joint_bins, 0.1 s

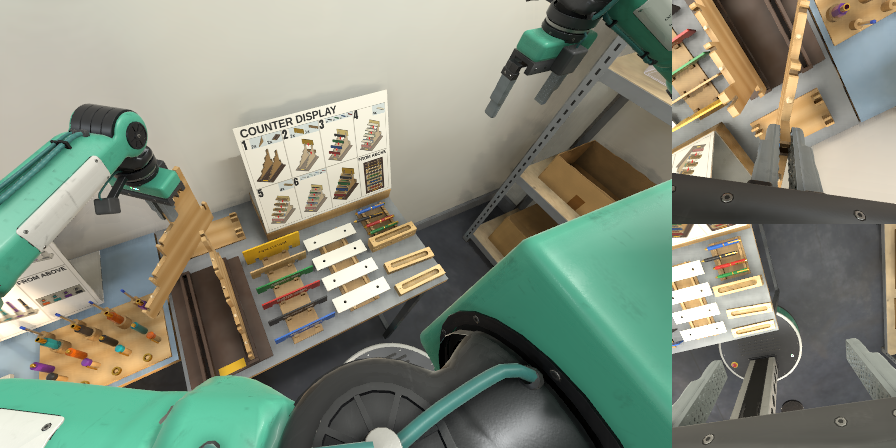R joints 73 53 -53 128 -83 115 -107, 437 -244 1254, 0 0 -100, 0 -100 0, 110. L joints 68 64 -75 97 79 -86 -5, 576 426 1055, -1 1 -100, 60 80 0, 9. Torso joints 806. Base. Camera 120 272 1580, 49 -25 -83, -39 -92 5

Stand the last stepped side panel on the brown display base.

128 128 128 128 128 128 128 255 123 136 128 135 128 132 148 0 128 128 128 128
